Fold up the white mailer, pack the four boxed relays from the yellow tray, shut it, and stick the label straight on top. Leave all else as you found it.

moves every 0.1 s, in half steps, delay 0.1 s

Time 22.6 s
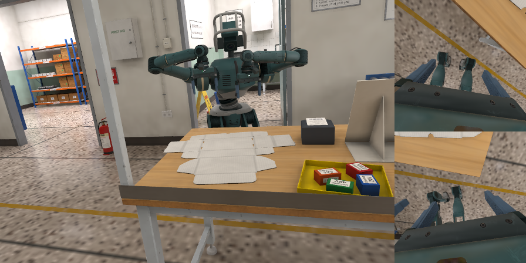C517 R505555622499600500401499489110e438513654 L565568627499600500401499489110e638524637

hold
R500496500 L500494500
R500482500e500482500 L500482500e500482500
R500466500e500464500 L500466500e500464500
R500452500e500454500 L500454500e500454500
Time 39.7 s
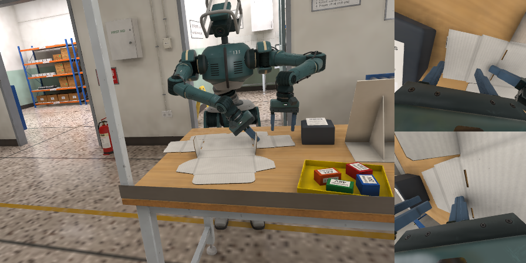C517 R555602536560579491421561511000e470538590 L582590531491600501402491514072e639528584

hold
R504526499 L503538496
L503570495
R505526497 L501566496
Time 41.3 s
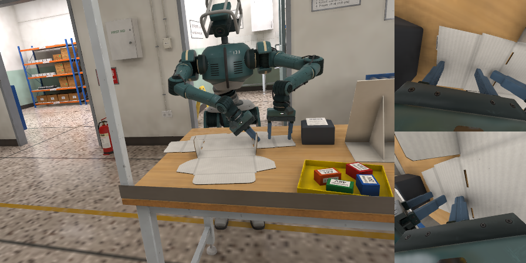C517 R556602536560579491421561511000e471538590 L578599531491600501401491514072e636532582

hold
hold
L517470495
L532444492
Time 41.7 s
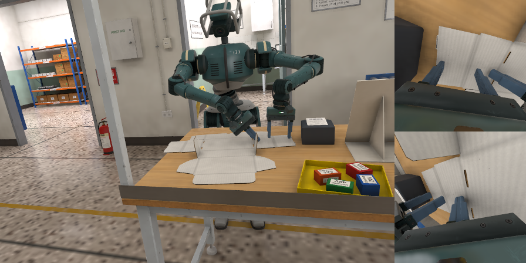C517 R556602536560579491421561511000e471538590 L578598531491600501401491515072e636532582

L526456493
hold
hold
hold
L505540493e495506497
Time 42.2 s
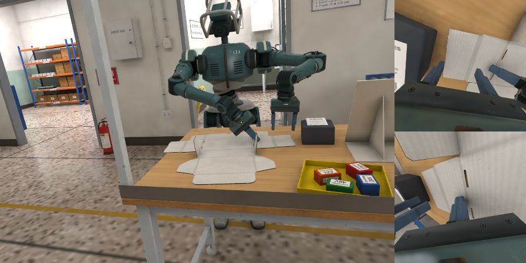C517 R556602536560579491421561511000e471538590 L582590531491600501402491514072e639529584

L510572490
L507568493
L503540496
L501518496
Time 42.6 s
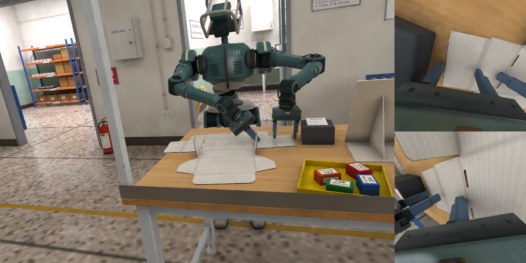C517 R556602536560579491421561511000e471538590 L583600530491600501401491514072e638532583

L503512496
hold
hold
L492508498
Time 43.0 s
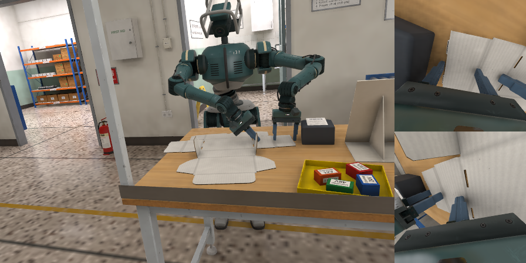C517 R556602536560579491421561511000e471538590 L583601530491600501401491514072e637532583

L482506500
L482506500
L486504499
L486494499
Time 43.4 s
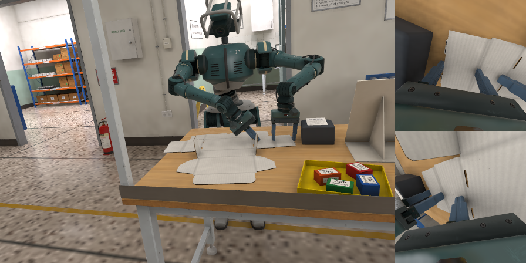C517 R556602536560579491421561511000e471538590 L582601530493600501401493514074e636532583

L484484501
R504526501 L484484501
hold
hold
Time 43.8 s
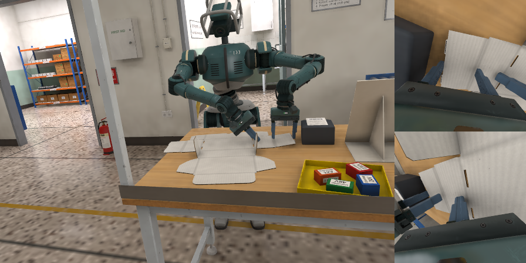C517 R556602536560580491421561511000e471538590 L582599530493600501401493514074e637531583

hold
L484486499503500517492
L484470501504500529486
L479460502506502534500
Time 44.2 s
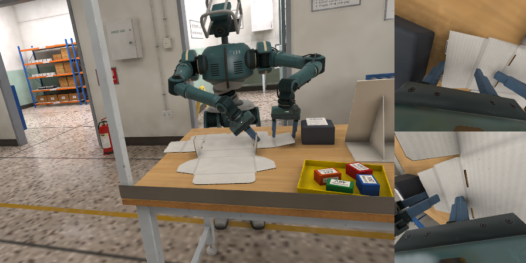C517 R556602536560580491421561511000e471538590 L582598530490600501401490513072e638531583

L469462504504502531487
L463466503505502527500
L452470507504502523483
L442482507503502515500
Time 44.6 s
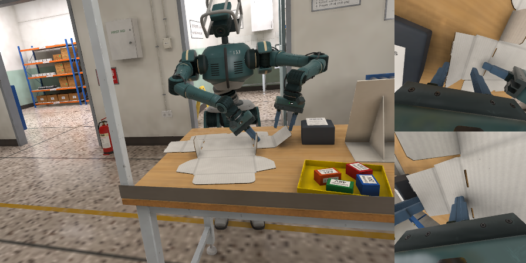C517 R556602536560580491421560511000e471538590 L582588530473596503405473513052e642530586

L433496509502502509481
L435514508502502502500
L440530506500502498489
L446546506501500496500
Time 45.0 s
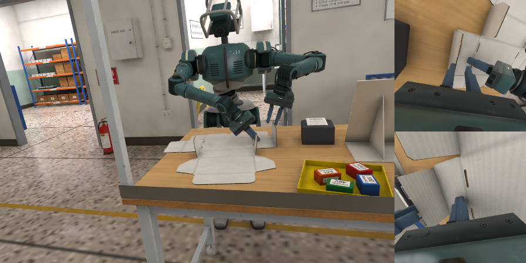C517 R556602536560579491421561510000e471538590 L569582532469595504406469514018e639528584

R496524501 L450556504499500494500
R469504504 L465562503
R435486508 L465542501
R418500510 L477542504
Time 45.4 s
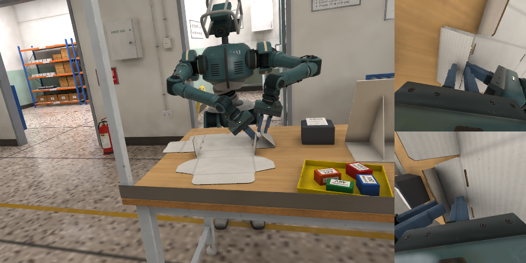C517 R552601536560580492421560511000e468538590 L559591533472596504405472514019e631532580

R437514510 L483540503500500498497
R466520506 L487504502501500496500
L489462502500500492497
R489514502 L484436501498500489500
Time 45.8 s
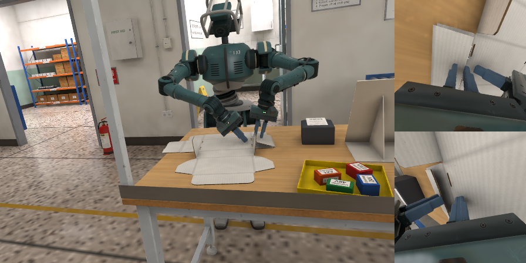C517 R542601538560579491421561511000e458537593 L556594533474597504404474513014e628534579

R487508502502502502510 L475438503500500492494
R466482506503500507508 L448466506500500502500
R439456508504500513517e460446506 L418496510502500513493e458502486
R421444509502500519500 L404512514503500517500
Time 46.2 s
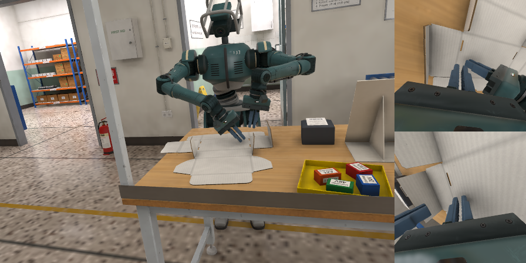C517 R537599539558581492420558511006e455536594 L547585535476597503404476514003e623529576

R410450513503500525521 L403512516502500519500
R404460514505500527500 L403514516502500519500
R402466513505500527512 L401514515502500519500
R399480515503498525500 L401512515502500521500
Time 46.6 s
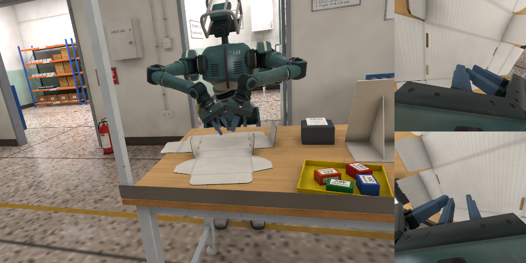C517 R517589541543590494411543513033e445523597 L526587537464593505408463513000e612532573

R404486514502498521509 L403518518502500521500
R402496513502500519500 L403520518502500519500
R395510514505500517509e464484530 L402512513502500519500
R395512514503500515500 L401510515502500521500
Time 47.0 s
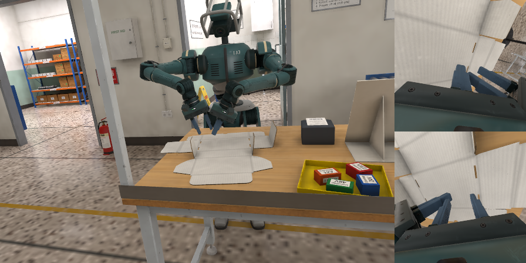C517 R496587544529596495405529514050e436517603 L505590541450586507415449512000e600538573

R395514514503500517509 L409508515502500521500
R397514516503500517500 L445506510502500513500
R397512514503500517508 L481502502
R397512514503500517500
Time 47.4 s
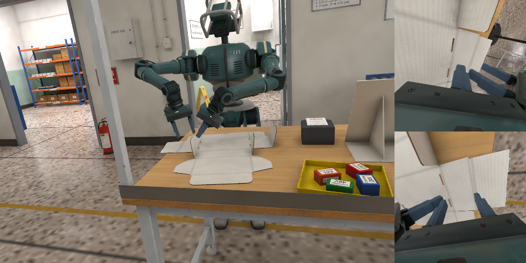C517 R474590547518598497403518514068e428516610 L490591543441580509421440511000e588543575

R404512514501500515500
R437508510502500511500e486492518
hold
hold
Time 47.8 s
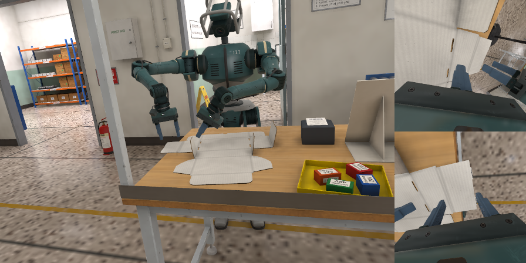C517 R458592550510600499402510514072e423515616 L490591543441580508421440511000e588543575

hold
hold
hold
L500498500
L498498502
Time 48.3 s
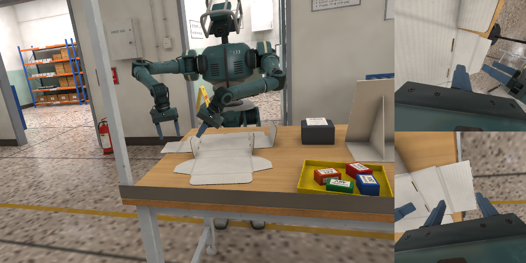C517 R458592550509600499401509514072e423515616 L490591543441580508421440511000e588543575

hold
hold
hold
R490534498500498500500 L473530503
R480564496 L450560506500498500500
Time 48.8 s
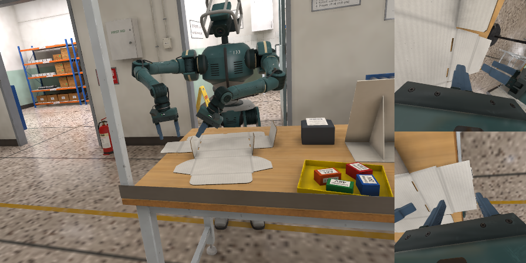C517 R458591550509600499401509514072e424515616 L490591543441580508421440511000e588543575

R484562497 L454566507
R494536499 L475550503
R502514500 L491528502
hold
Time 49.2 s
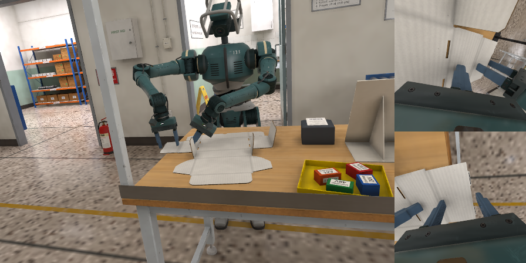C517 R455602549509600499401509513072e424520614 L482600544440580508421440511000e578547579

L497526504
hold
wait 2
R496504497
hold
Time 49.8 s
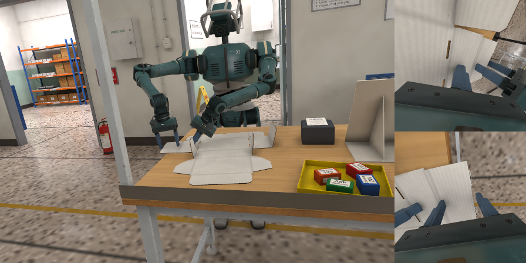C517 R456603549509600499401509513072e425520614 L482601544440579507421439511000e578547579

R496504497
hold
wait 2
R513502496
R524502494
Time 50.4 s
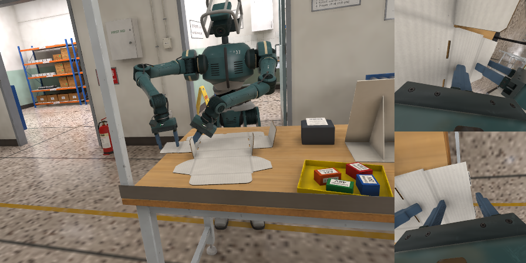C517 R455603549509600499401509513072e425521614 L482601544440579507421439511000e578547579

R519504496
R509502496
R511492496
R511482496
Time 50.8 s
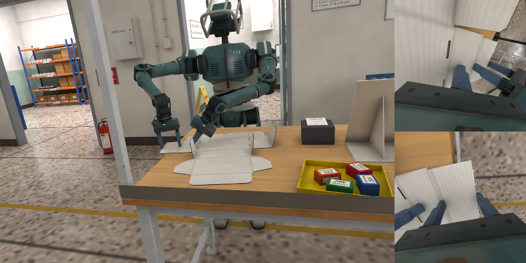C517 R458603549508600499401508513073e426521613 L482601544440580507421439511000e578547579

R511484496499498496500
hold
hold
R511502496
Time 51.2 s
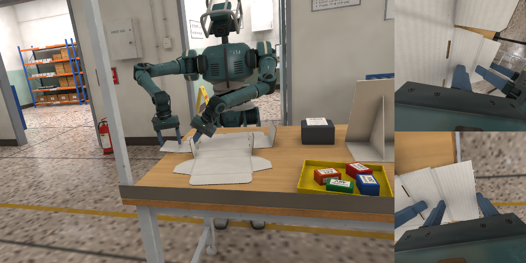C517 R458600549508600499401508513073e425519613 L482601544440580507421439511000e578547579

R511500496499500494494
R511484496499500485500
R517470495497498475491
R519462496496498471500
R525462495496498471489
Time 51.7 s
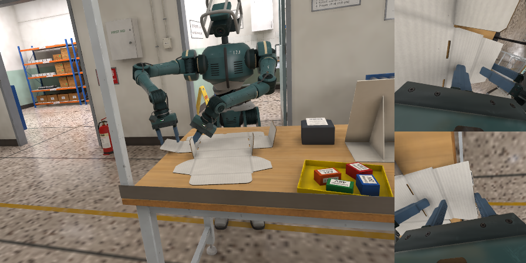C517 R457597549514599498402514514062e423519616 L482601544440580507421440511000e578547579

R530464494495498473500
R538470493496498477485
R538476493499500485500
R546482493501500494482e511488486
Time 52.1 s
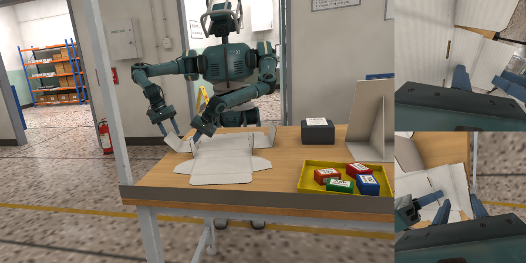C517 R462588548531595496406531512043e421519619 L482601544440579507421439511000e578547579

R551492492502500502500e519484475
R551506490501500504489
R553522490501500506500
R553534492501500506500 L504522503
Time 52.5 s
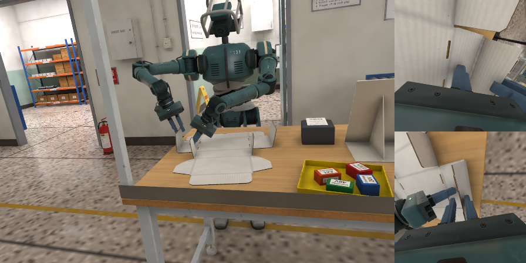C517 R472586547530595496406531512019e424517615 L482601544440579507421439511000e578547579

R544540494 L533502498
R531542496 L567486493
R521546496 L582500488
R517544497502500502495 L565516490
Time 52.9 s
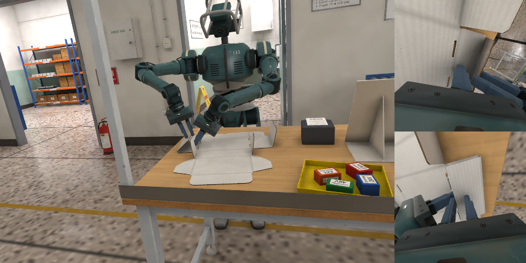C517 R481593546528596496405528513021e429519609 L488599543440580508421440511000e585547577

R511508498501500504500 L537522497
R506464499503500507497
R513436496500500508500
R517438495500500508500e514460489 L513508498501500496510
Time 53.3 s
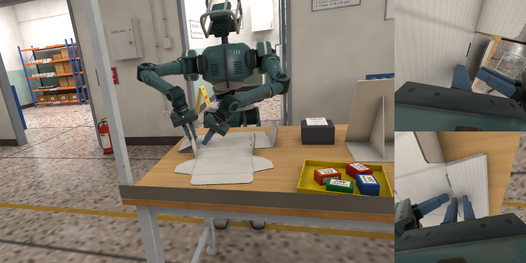C517 R484593545524597497404524513014e432519607 L496600542439579507422439511000e593548576

R513462496e512468492 L533484500500500490509
R505488505502500502513e502486500 L559460501499500484521
R510508533502500502500 L568452505496500477500
R518518563501500504525 L571460512496500471526
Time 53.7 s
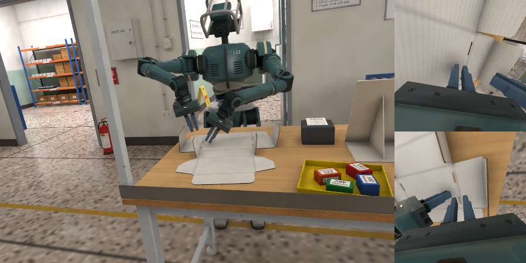C517 R487585545520598497403520513015e433513606 L503596542444583507418444511010e598544575

R523524578501500506500 L572468516496500469500
R523522578501498506520 L574474517496500469522
R517520569501500506500 L573482521497500473500
R510516555501500504517 L574490527498500477519
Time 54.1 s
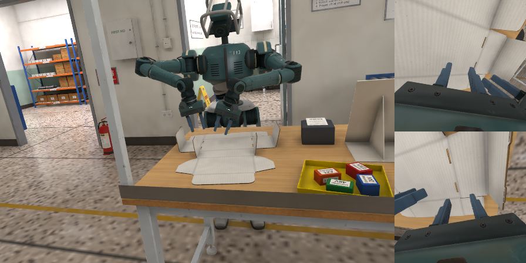C517 R491589560516599498402516513049e430512609 L518589546463593504408462512044e607535573

R500510541503500505500 L575500533498500479500
R492506529501500504517 L574506537497500483519e553482510
R486502522501500504500 L574510537499500485500e555484513
R482502517501500504517 L576510537499500485519
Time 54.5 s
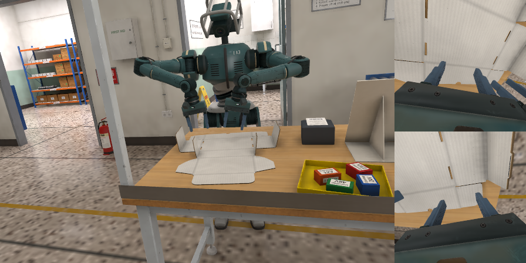C517 R492591569512599498402513513075e428511611 L533588552477597502404477513072e617530574

R481502515 L573510535499500485500
R481500513502500502517 L569504532499500485519
R481500513501500504500 L568502530500500488500
R484500511 L560500524500500490500
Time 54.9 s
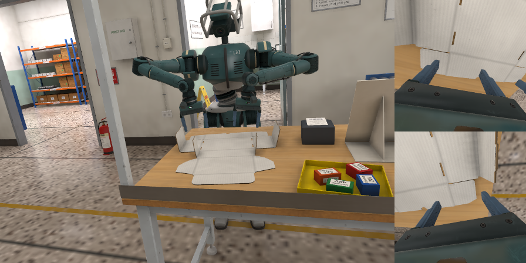C517 R488591573510599499401510513100e425511614 L549590560487599501402487513100e628528578

R490500508 L538500514
L513500505
hold
hold
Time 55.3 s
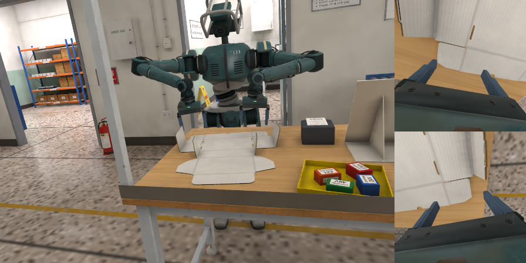C517 R486591574509600499401509513105e424511616 L557590563491600500401491513105e634527581

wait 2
R502500500
hold
R502498502
hold
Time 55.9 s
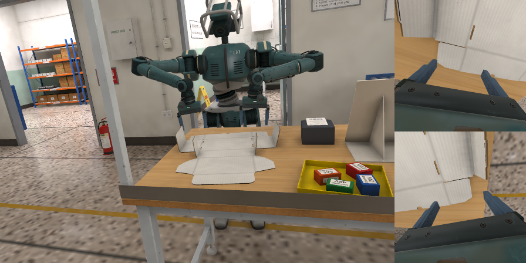C517 R486591574509600499401509513105e424511616 L557590563491600501401491513105e634527581

R500500500
hold
R508520500e508500489 L506520499
R521550498 L519552496500502500500
R525562499500502500500 L524564494
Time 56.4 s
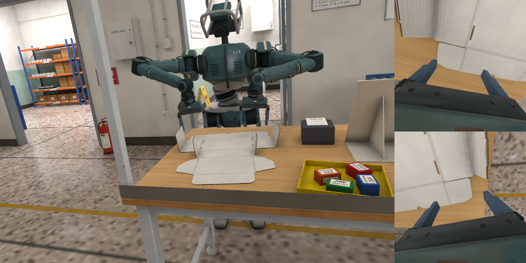C517 R486593574509600499401509513105e424511615 L558591563491600501401491513105e634527581

R514548501 L513548496
R502526500 L502526500
R500512500
hold
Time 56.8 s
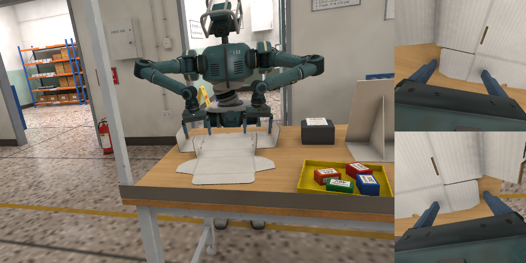C517 R490601574508600499401508514105e428515611 L561601562492600500401492514105e636531582

hold
hold
R510508500 L487506504
R521506498 L477504504
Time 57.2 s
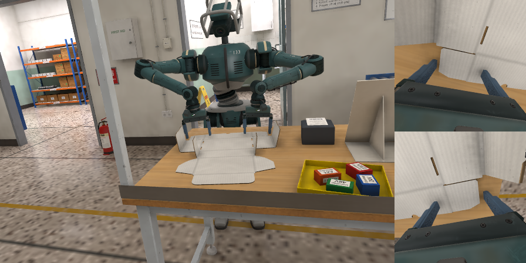C517 R490602574507600499401507514105e428515610 L561601562493600500401493514105e635531582

R521504498 L476502506
R516502499
R513492498 L491492502
R515484499 L489482502
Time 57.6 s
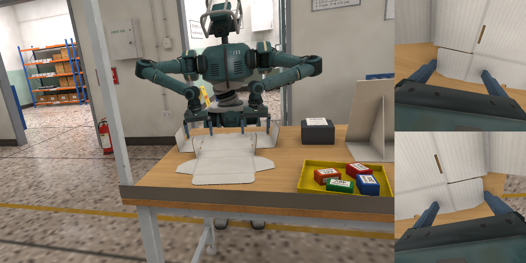C517 R491602574506600499401506514106e430515609 L558601563493600500401493513106e633532581

R513484498 L487482502
R513490498
hold
hold
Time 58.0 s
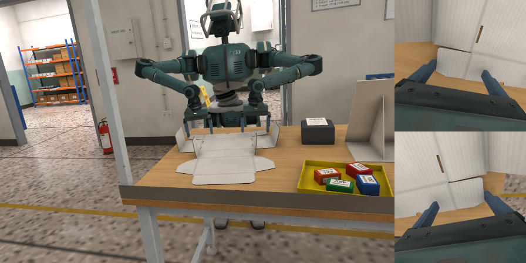C517 R492600574506600499401506514106e429514609 L558599563493600500401493513107e633531581

R515480497498498481500 L485480503502502519500
R519462498494498468500 L481464504506502532500
R523452496493500464500 L476454506505500536500
R527456497495500464488 L472458507505500536488
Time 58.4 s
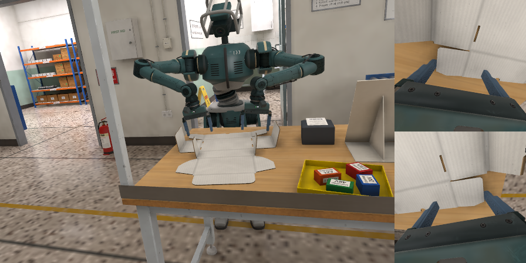C517 R492598574512599499402513514107e426514613 L558597563487599501402487514107e637530583

R531460496496498469500 L466462508506502532500
R538466495495498473476 L460468508505502527475
R548480493e505500493 L449480510
R554498494498498487479e519500475 L445498512504502513479
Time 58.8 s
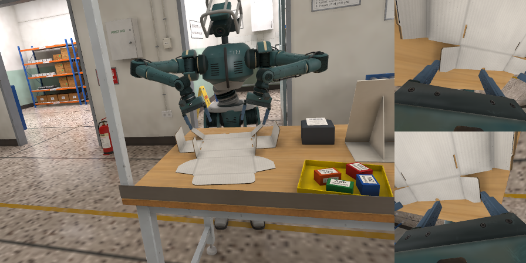C517 R495586573530595495406531514088e421513619 L556585563469595503406469513089e643529586

R554516494501498494500e530502463 L445516510503502505500
R552530494502498498481e534506460 L451532509502502498481
R544546494503498505500e537514458 L458546508501502494500e456514477
R535554497503500507487e536518460 L464554507502500492487
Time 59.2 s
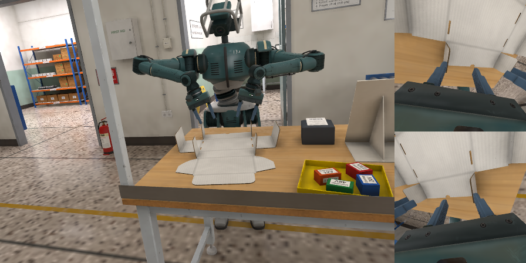C517 R503582572531595495406531513060e427510612 L547581564469595503406469513061e635528581

R523564498503500507500 L476564506502500492500
R524548494500500502489 L477550504500500498488
R515544499 L485544503
R510544500500500500506 L489544502498500500505
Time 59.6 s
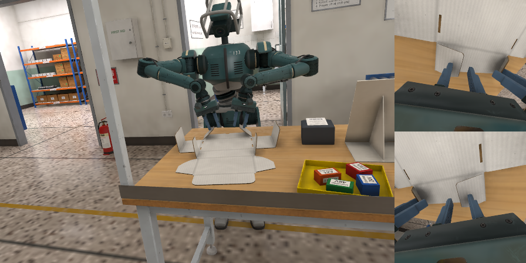C517 R510592571525597497404526514036e434514605 L540591565475597504404474514036e627531578

R508494500501500506500 L492498500497500493500
R506434499502502513512 L490440498498500489500
R484412499504516513500 L491422484497500493496
R459428500508532512519e488446520 L492438466498500498484
